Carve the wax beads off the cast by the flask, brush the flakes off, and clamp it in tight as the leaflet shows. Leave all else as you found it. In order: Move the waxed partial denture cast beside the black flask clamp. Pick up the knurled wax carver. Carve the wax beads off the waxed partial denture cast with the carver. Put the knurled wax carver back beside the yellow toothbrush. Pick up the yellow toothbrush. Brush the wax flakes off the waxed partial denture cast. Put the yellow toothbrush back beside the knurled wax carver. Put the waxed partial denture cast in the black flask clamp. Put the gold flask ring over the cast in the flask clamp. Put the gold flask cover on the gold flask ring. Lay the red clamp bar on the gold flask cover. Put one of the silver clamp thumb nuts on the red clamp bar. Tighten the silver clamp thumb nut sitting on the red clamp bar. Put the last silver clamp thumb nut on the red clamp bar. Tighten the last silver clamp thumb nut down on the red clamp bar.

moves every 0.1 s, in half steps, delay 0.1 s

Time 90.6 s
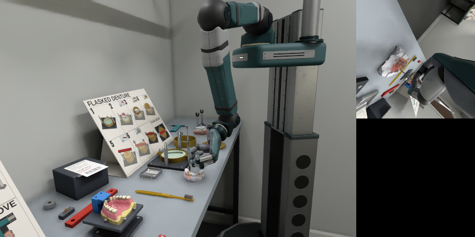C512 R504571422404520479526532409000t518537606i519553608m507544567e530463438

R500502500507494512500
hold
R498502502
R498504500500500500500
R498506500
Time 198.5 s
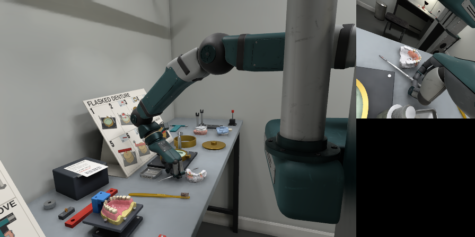C512 R494588429512599509562500421000t518537606i519553608m507545563e525490395

R502476500
R500472500
R500470500500500500500
R500470500
R500472500
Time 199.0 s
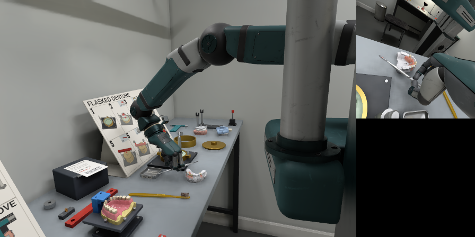C512 R494581429511599509562500421000t518537606i519553608m507545563e525484394

R500484500
hold
hold
R500468500
R502436500502502500500
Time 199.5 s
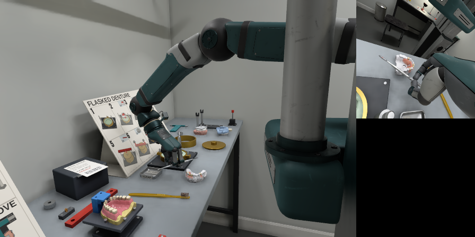C512 R494576429512599509562500421000t518537606i519553608m507545563e526481394

R504416508508508500500
R505414516514518499500
R506428526520528497500
R508452533524536495500
R508472535526540496500
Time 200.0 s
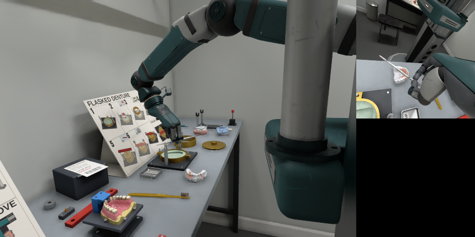C512 R495557435516597521545512412000t518537606i519553608m507545563e531467393

R508484537528542498500
R508492537526542498500
R508496535526542500500
R508500537524542499500
R506500536524544499500
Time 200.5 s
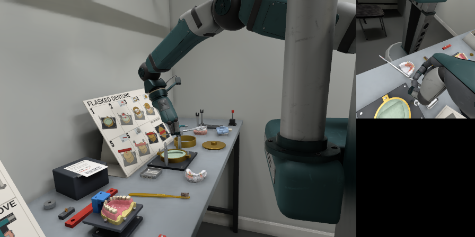C512 R498555445529589534509533406000t518537606i519553608m507545563e534465395

R506500536524544501500
R508500537522544501500
R508500537522544501500
R508502539520544503500
R508502539520544503500
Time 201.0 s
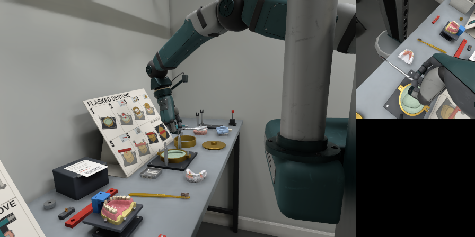C512 R501555456543583537471551419000t518537606i519553608m507545563e538466399

R508500539520546505500
R508500539518546505500
R508500539518546505500
R508500539516546507500
R508498539516546507500
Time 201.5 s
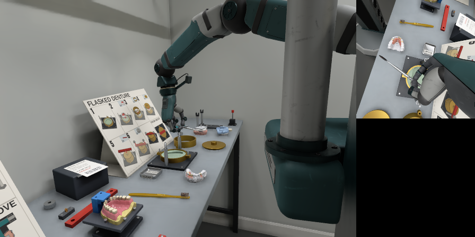C512 R503555466554579529439560448000t518537606i519553608m507545563e541467402

R508500539516546509500
R510500541516546509500
R510498541514546509500
R510498541513546511500
R510500541513546511500
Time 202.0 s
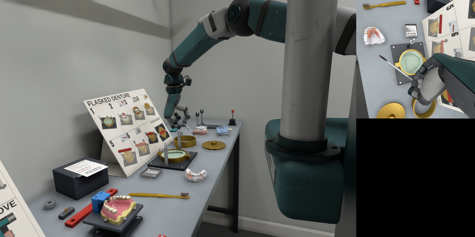C512 R505555476557581514420559487000t518537606i519553608m507545563e545468405

R510500539513544513500
R512498539513544513500
R512498539511546515500
R512498539511546515500
R512500537509542515500
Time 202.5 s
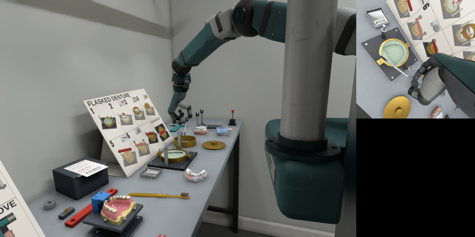C512 R508555486550587500417548529000t518537606i519553608m507545563e549468408

R507498524505526510500
hold
R502500500502500500500
hold
R500500500500500500500
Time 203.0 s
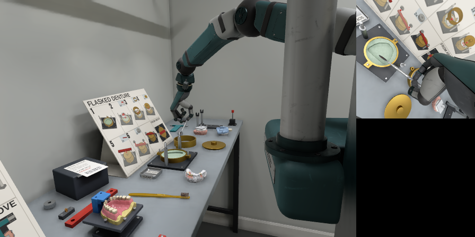C512 R509555489546589497419543540000t518537606i519553608m507545563e550468409

hold
hold
R507498514504518506500
R512498531507538514500
R514498541509546519500
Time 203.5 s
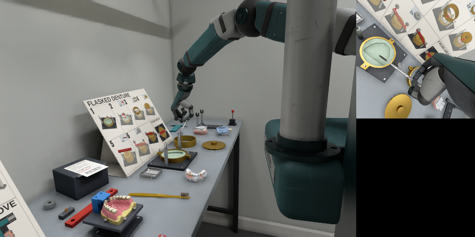C512 R510555492541591493423538551000t518537606i519553608m507545563e552468409

R514500541511544521500
R514500539511544521500
R514500537509544523500
R516504539509544523500
R516508539509542523500
